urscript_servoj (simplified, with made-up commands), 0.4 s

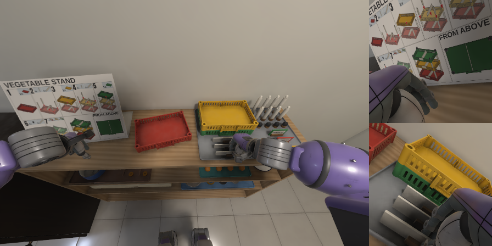R joints 32 71 -56 134 16 -65 75, 344 -239 34, 0 0 -100, 100 -5 0, 1, tips 15 38 125, 24 54 125, 6 54 125, -10 40 66. L joints 51 83 -64 135 31 -81 101, 350 352 98, 0 0 -100, -76 -65 0, 27, tips 15 -26 124, 24 -68 125, 6 -67 125, -10 -41 66. Torso joints 518. Base. Head -4 50. Camera 106 -6 530, 64 -5 -76, -7 -100 0
right: servoj([0.5562, 1.2435, -0.9794, 2.3420, 0.2729, -1.1370, 1.3009])
right: rq_move(253)
right: set_thumb([0.015, 0.038, 0.125])
right: set_index([0.024, 0.054, 0.125])
right: set_middle([0.006, 0.054, 0.125])
right: set_ring([-0.010, 0.040, 0.066])
left: servoj([0.8970, 1.4561, -1.1170, 2.3531, 0.5402, -1.4171, 1.7577])
left: rq_move(185)
left: set_thumb([0.015, -0.026, 0.124])
left: set_index([0.024, -0.068, 0.125])
left: set_middle([0.006, -0.067, 0.125])
left: set_ring([-0.010, -0.041, 0.066])
set_torso([0.518])
set_base([0.000, 0.000, 0.0000])
set_head([-0.0725, 0.8705])

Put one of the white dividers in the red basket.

right: servoj([0.5613, 1.2490, -0.9750, 2.3514, 0.2837, -1.1437, 1.2991])
right: rq_move(255)
right: set_thumb([0.017, 0.059, 0.116])
right: set_index([0.022, 0.046, 0.121])
right: set_middle([0.005, 0.044, 0.120])
right: set_ring([-0.010, 0.041, 0.061])
left: rq_move(183)
left: set_thumb([0.015, -0.025, 0.124])
left: set_index([0.024, -0.067, 0.126])
left: set_ring([-0.010, -0.040, 0.066])
set_base([0.000, 0.000, -0.0001])
set_head([-0.0710, 0.8695])
